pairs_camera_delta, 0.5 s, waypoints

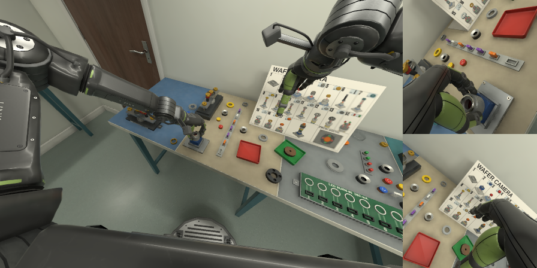R 238 -102 396, 0 64 77, 42 -70 58, 96, tips 15 -12 123, 21 106 124, 4 106 125, -13 107 122, -28 104 102. L -24 6 614, 0 64 77, -81 45 -38, 31, tips 16 -23 124, 24 -66 125, 6 -72 125, -10 -43 56, -22 -41 51. Base. Head 6 50. Camera 547, 0 -64 -77

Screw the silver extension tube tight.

R: position x=-1 y=+0 z=+0 rotation rx=+0.0 ry=+0.0 rz=+0.0 thumb thumb_x=+0 thumb_y=+0 thumb_z=+0 index index_x=+0 index_y=+0 index_z=+0 middle middle_x=+0 middle_y=+0 middle_z=+0 ring ring_x=+0 ring_y=+0 ring_z=+0 little little_x=+0 little_y=+0 little_z=+0 | L: position x=+1 y=+0 z=+2 rotation rx=-0.3 ry=-20.4 rz=-24.4 grip=+22 thumb thumb_x=-1 thumb_y=+10 thumb_z=+0 index index_x=+0 index_y=-16 index_z=+0 middle middle_x=+0 middle_y=-9 middle_z=+0 ring ring_x=+0 ring_y=+2 ring_z=+6 little little_x=+0 little_y=+2 little_z=+5 | base forward=+0 left=+0 turn_left=+0.0
